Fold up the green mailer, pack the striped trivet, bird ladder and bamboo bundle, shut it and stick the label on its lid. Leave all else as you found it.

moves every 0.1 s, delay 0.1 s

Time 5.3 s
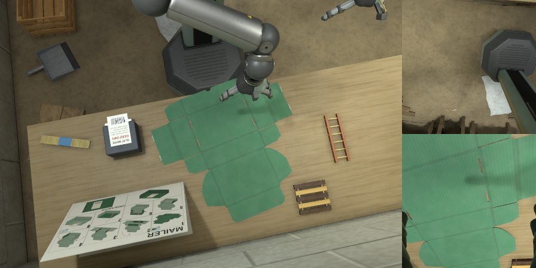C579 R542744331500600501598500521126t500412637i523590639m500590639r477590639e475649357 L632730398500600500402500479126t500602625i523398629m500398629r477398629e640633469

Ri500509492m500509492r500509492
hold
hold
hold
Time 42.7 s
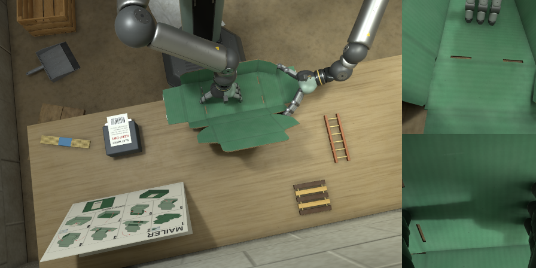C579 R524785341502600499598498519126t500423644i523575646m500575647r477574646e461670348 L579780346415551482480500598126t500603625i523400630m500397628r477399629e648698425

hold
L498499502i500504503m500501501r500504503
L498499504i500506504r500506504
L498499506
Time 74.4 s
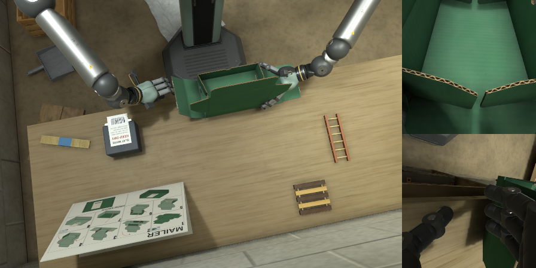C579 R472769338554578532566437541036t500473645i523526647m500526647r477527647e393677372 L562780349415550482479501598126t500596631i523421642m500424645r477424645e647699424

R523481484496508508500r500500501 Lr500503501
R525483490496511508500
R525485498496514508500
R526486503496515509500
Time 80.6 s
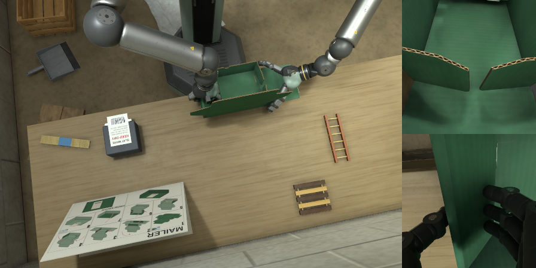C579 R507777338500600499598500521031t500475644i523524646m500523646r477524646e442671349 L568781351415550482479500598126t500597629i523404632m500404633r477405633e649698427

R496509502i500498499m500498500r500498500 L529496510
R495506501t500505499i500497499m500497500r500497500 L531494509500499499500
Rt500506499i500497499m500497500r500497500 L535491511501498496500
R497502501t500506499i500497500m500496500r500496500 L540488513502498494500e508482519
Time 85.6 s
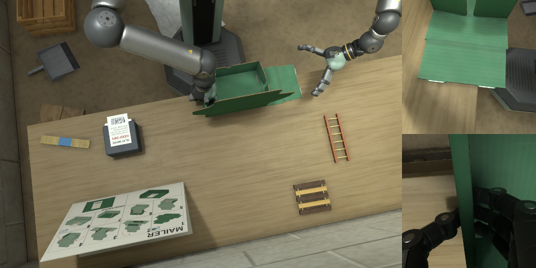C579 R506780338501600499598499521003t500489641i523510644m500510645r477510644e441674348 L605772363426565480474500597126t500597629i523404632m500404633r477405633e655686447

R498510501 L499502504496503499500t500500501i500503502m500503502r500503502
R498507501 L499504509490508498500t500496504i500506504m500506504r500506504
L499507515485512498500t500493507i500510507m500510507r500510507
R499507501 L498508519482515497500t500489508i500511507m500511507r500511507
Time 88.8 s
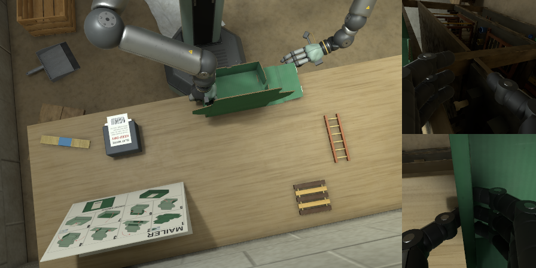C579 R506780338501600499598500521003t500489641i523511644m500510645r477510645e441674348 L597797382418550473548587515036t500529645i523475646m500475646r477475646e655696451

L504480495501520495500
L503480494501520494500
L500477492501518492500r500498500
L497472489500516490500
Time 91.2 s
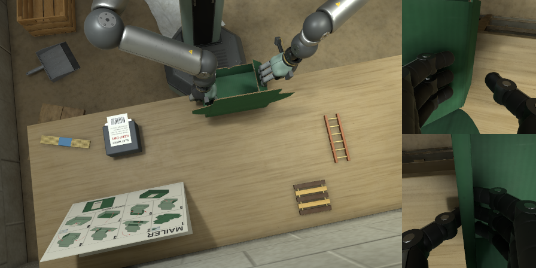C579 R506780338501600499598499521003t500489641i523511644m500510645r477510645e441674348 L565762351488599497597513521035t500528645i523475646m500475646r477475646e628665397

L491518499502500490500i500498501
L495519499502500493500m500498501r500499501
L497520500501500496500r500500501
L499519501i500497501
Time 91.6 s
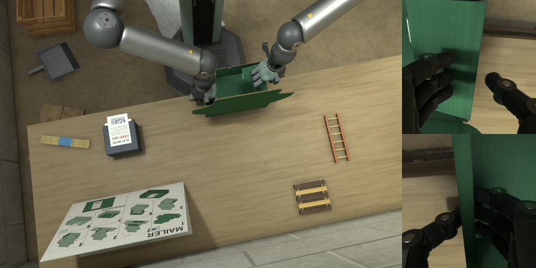C579 R506780338501600499598499521003t500489641i523511644m500511645r477510645e441674348 L563769351498600499598502521035t500528645i523475646m500475646r477474647e619667389

L501517501500500498500i500498501m500498501
L502513501
L502508501i500501500r500501500
Li500501500m500501500
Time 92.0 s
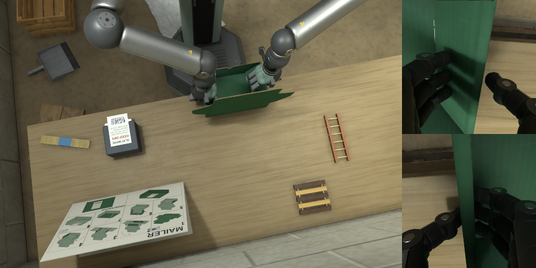C579 R506780338501600499598499521003t500489641i523511644m500511645r477510645e441674348 L562774351500600499598500521037t500528645i523473647m500473647r477474647e617669387

hold
hold
L501504501t500497501
L501507501t500496501
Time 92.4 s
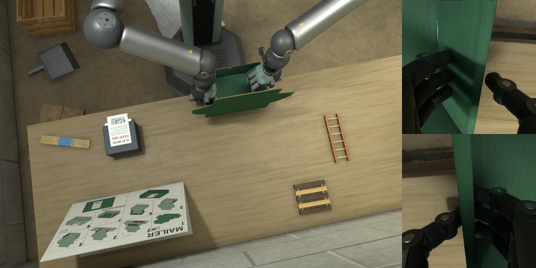C579 R506780338501600499598499521003t500489641i523511644m500511645r477510645e441674348 L562775351500600499598500521037t500528645i523473647m500473647r477474647e617670387

L503510502t500495500
L506511503t500494500
L507509503t500494500
L506506503t500494500
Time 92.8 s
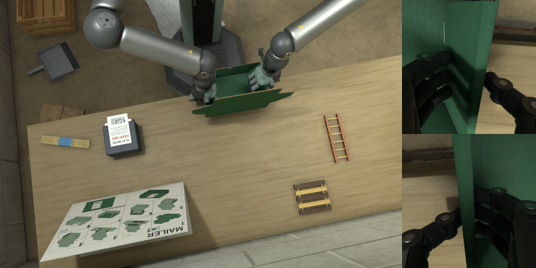C579 R506780338501600499598499521003t500489641i523511644m500511645r477510645e441674348 L563778351500600499598500521031t500522645i523473647m500473647r477474647e618672387

L504504502501500500500t500494500
Lt500494500
Lt500494500r500501500
Lt500494500
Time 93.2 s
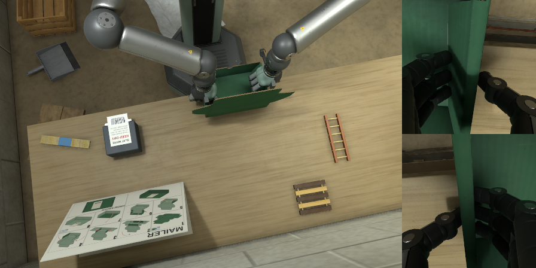C579 R506780338501600499598499521003t500489641i523511644m500511645r477510645e441674348 L564779351500600499598501521025t500516645i523473647m500473647r477473647e618672387

Lt500494500
Lt500499499i500502499
Lt500490495i500508498m500507498r500507498
Lt500481489i500514496m500513496r500513496
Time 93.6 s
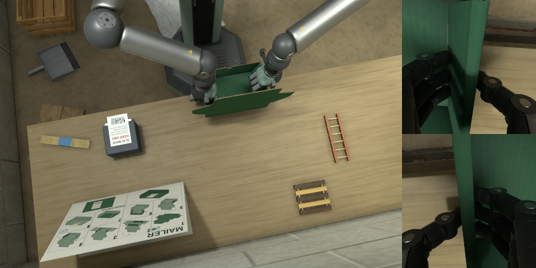C579 R506780338501600499598499521003t500489641i523511644m500511645r477510645e441674348 L564779351500600499598501521021t500512645i523473647m500473647r477473647e619672388

Lt500475485i500517495m500517495r500517495
Lt500476486m500515496r500515496
hold
Li500514496
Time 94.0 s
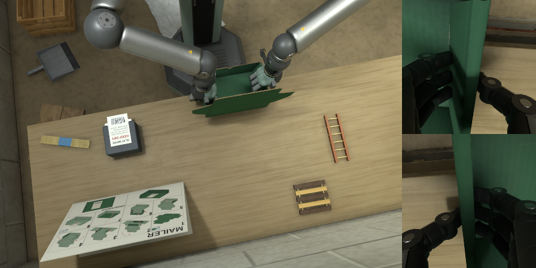C579 R506780338501600499598499521003t500489641i523511644m500511645r477510645e441674348 L564779351499600499598501521017t500511644i523476646m500475646r477475646e619673388

hold
hold
L502500502
L503500502
hold
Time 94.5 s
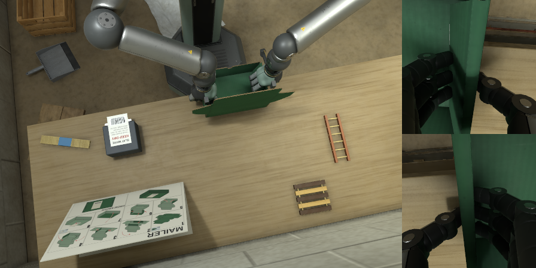C579 R506780338501600499598499521003t500490641i523511644m500511645r477510645e441674348 L565779352499600499598501521017t500510644i523475646m500475646r477475646e619673388

hold
hold
hold
hold
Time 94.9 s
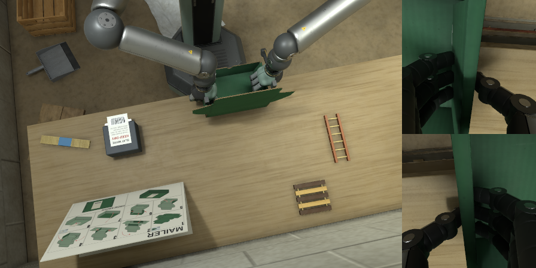C579 R506780338501600499598499521003t500490641i523511644m500511645r477510645e441674348 L565779352499600499598501521013t500509643i523478646m500478645r477478645e619673388

hold
hold
hold
hold
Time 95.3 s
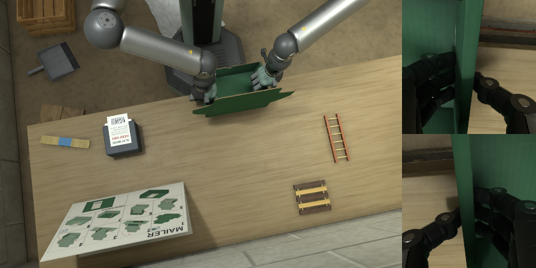C579 R506780338501600499598499521003t500490641i523511644m500511645r477510645e441674348 L565779352500600499598501521011t500508643i523479645m500479645r477479645e619673388

L500499500
hold
hold
L500500500
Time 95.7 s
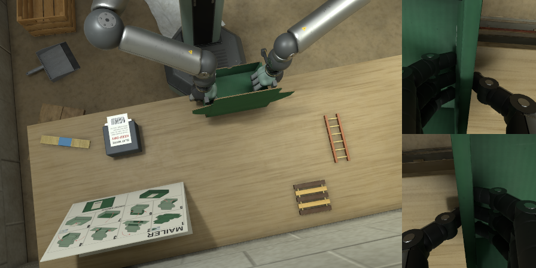C579 R506780338501600499598499521003t500490641i523511644m500511645r477510645e441674348 L565779352500600499598500521010t500507643i523480645m500480645r477479645e619672388

hold
L501499500
L503499500
Lt500480489i500511497m500511497r500511497
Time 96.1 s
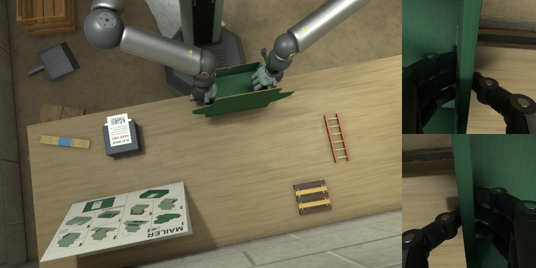C579 R506780338501600499598499521003t500490641i523511644m500511645r477510645e441674348 L566779352499600499598501521009t500506642i523480645m500480645r477480645e620672388

hold
R497507502
hold
Li500511497m500511497r500511497
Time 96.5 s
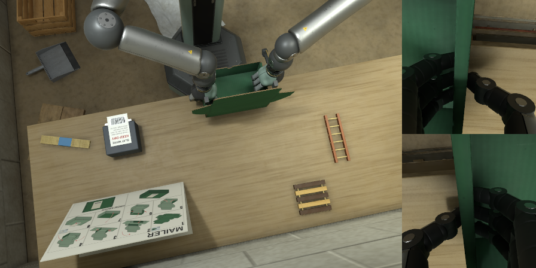C579 R506780338501600499598499521003t500490641i523511644m500511645r477510645e441674349 L566779352500600500598500521004t500503642i523482645m500482645r477481645e620672388

hold
hold
L500501501
L500503501
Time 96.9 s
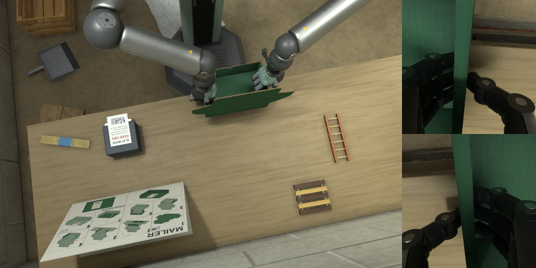C579 R506780338501600499598499521003t500490641i523511644m500511645r477510645e441674349 L566779352500600499598500521004t500503642i523482645m500482645r477482645e620673388

L500506501
L499507501
L499509501
L500511501
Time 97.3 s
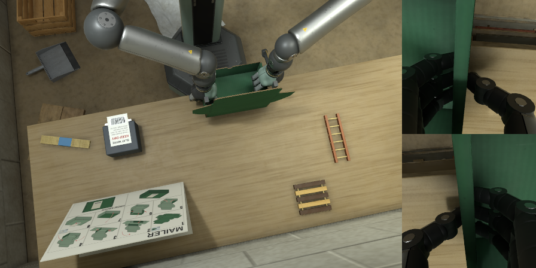C579 R506780338501600499598499521003t500490641i523511645m500511645r477510645e441674348 L566780352500600499598501521003t500503641i523482645m500482645r477482645e620673388

L500512501t500482489i500510497m500510497r500510497
L500513501
hold
L499513501
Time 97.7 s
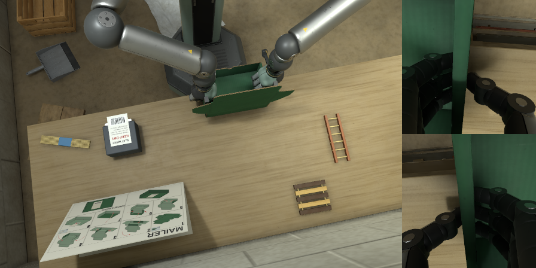C579 R506780338501600499598499521003t500490641i523511645m500511645r477510645e441674348 L566781352499600499598501521003t500503641i523482645m500482645r477482645e620674388

L499513501
L499514501
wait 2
R497505501t500515493i500492497m500491497r500492497 L499508501t500487493i500508498m500508498r500508498
R497503501t500505498i500497499m500497499r500497499 L499504501t500495498i500503499m500503499r500503499
R498502502t500499500i500500501m500501500r500501500 L499504501t500501500i500501500m500501500r500501500
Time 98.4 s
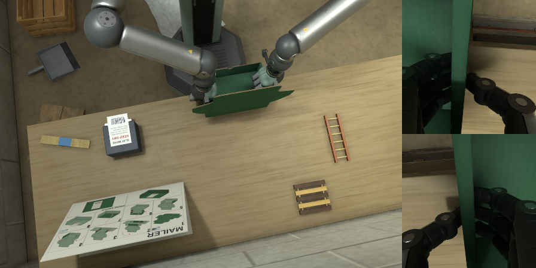C579 R506780338501600499598499521004t500489641i523512645m500511645r477511645e441674349 L566781352499600499598501521004t500503641i523481645m500481645r477481645e620674389

Ri500501500 Li500499500m500499500r500499500
Rt500499500 Lt500501500
Rt500499500i500500499m500501500r500501500 Li500499500m500499500r500499500
Rt500497500i500502500m500502500r500503500 Lt500502500i500497500m500497500r500497500
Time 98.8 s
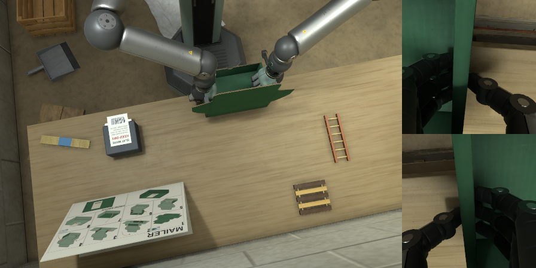C579 R506781338501600500598499521008t500488642i523513645m500513646r477513645e441674349 L566782352500600500598500521008t500505641i523480645m500480645r477479645e620674388

R498500501t500490501i500508500m500509500r500509500 Lt500511501i500492500m500492500r500492500
Rt500485502i500514501m500513500r500513501 Lt500524503i500489501m500488501r500488501
Rt500485503i500515501m500513501r500513501 Lt500525503i500487501m500487501r500487501
R500500501i500509501r500509501 Lt500522502i500487501m500487501r500487501
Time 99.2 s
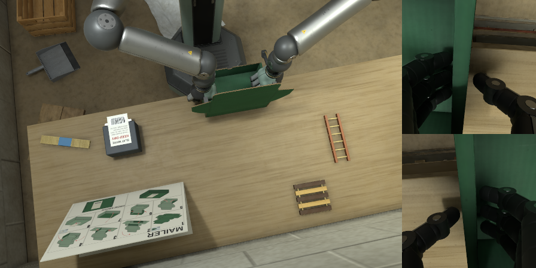C579 R506781338500600500598500521031t500476643i523525646m500524646r477524646e441674349 L566782352500600500598500521035t500522644i523470646m500469646r477469646e620674388

Lt500517502i500487501m500487501r500487501
R501500501m500502500 Lt500515500i500487500m500487500r500487500
R501500501t500498500 Lt500514500i500488500m500488500r500487500
Lt500513500i500488500m500488500r500488500
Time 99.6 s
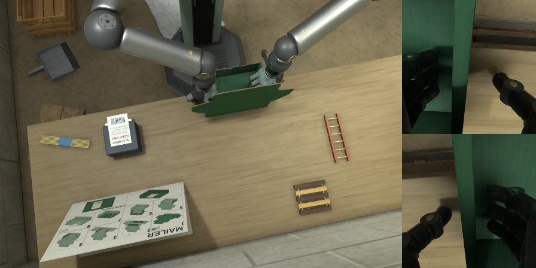C579 R506781338500600500598500521041t500470645i523529646m500529647r477528646e441674348 L566782352500600500598500521069t500541645i523454647m500454647r477453647e620674388

R500500501 Lt500513500i500488500m500488500r500488500
Lt500513500i500488500m500488500r500489500
Lt500513500i500488500m500488500r500489500
Lt500513500i500488500m500489500r500489500
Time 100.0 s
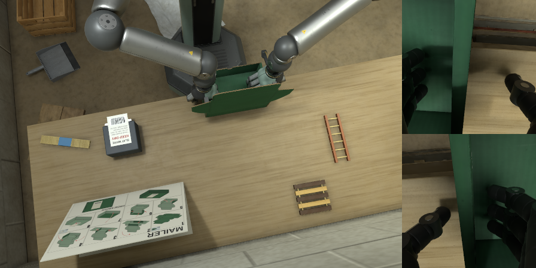C579 R506781338500600500598500521042t500469645i523529646m500529646r477529646e442674348 L566782352500600500598500521098t500555645i523440647m500439647r477439647e620674388

Lt500512500i500490499m500489499r500491500
R500496502 L500496501t500514500i500489499m500490499r500489499
R500488502 L499490501t500513500i500489497m500489497r500488497
R500479502 L498482501t500508500
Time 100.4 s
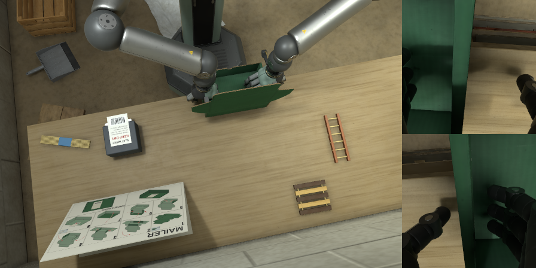C579 R506778338500600500598500521042t500469645i523529646m500529646r477529646e441673349 L566779352500600500598500521126t500572645i523424645m500424645r477423645e620673388

R500470503500501500500 L498475501t500505499m500496498r500496498
R500465504 L497471500500501500500t500503500i500499500m500499500r500500499
R500463504500501500500e496477505 L497470500t500502500i500502501m500502501r500502501
R492465502503504497500 L495471499499501500500r500502501e497482502
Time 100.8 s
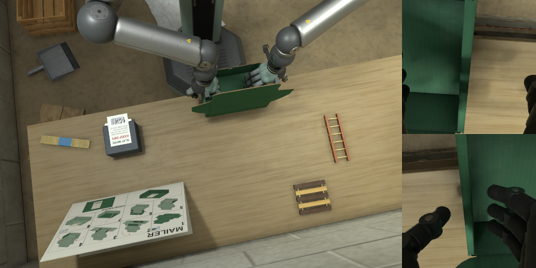C579 R506765339501600499598500520042t500469645i523529646m500529646r477529646e439665350 L565768351500600499598500520126t500576645i523422645m500422644r477422644e621667390

R475468500510509493500 L489474498498500500500i500503502m500503502r500503502
R460472497516514489500 L479480497496500499500i500503502m500503502r500503502
R451475496519516487500 L470489496493500498500
R452477495520517487500 L465495495491500498500r500502501
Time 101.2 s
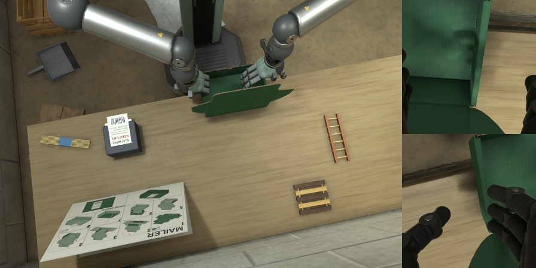C579 R492752338516597518599484500042t500469645i523529646m500529646r477529646e416664358 L557760350501600493598501520126t500576645i523425647m500425646r477425646e616661388

R459479495520517486500e462505522 L464498495490500499500
R472481493520517486500e476501516 L468503495491500500500
R486482491520517487500e489505507 L472511496493500500500
R497484489520517487500e497512500 L477517497496500500500
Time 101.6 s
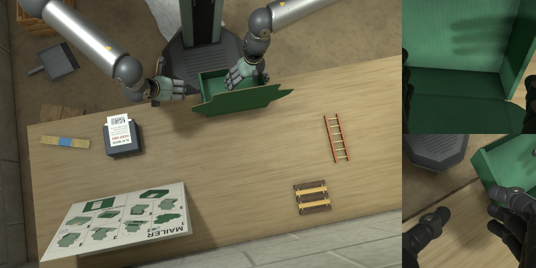C579 R479743335542582538589469468042t500469645i523529646m500529646r477529646e402666366 L543762347503598480598501520126t500576645i523426647m500426647r477426647e605663382

R504487487520517487500e499515497 L484518497
R507488486520517486500 L491514499
R509487487520517486500 L497506501
R510487488520517486500
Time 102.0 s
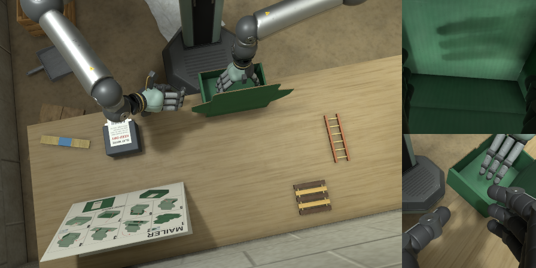C579 R483736328570554546568468434042t500469645i523529646m500529646r477529646e401674365 L538768345503598479598502520126t500576645i523426647m500426647r477426647e600666379

R510488489520518486500
R510488489520518487500
R509488488519518487500
R510488488519517486500
